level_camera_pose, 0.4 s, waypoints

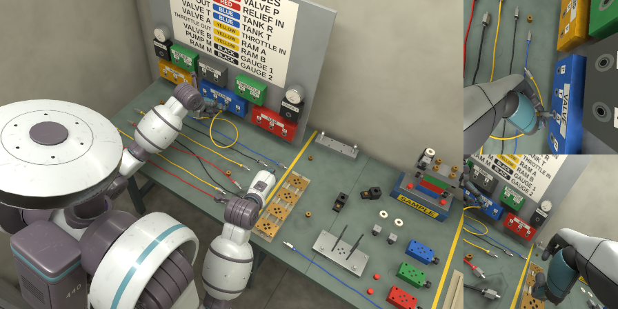R 139 1120 677, 24 90 36, 50 -43 75, 18, tips 24 31 133, 25 86 135, 8 55 93. L -31 1168 1103, 84 47 29, 53 -82 -22, 1, tips 22 -43 153, 24 -73 154, 9 -56 78. Base. Camera 2067, 1 80 59, 100 -2 0
R535780419524590536550457575018t500500500i500500500m500500500 L492792526584547529553418478001t500500500i500500500m500500500 B500500500

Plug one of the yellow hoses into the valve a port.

R535780419524590536550457575019t500499500i500499500 L494792528584547529553418478000t504479493i504521492 B499500500
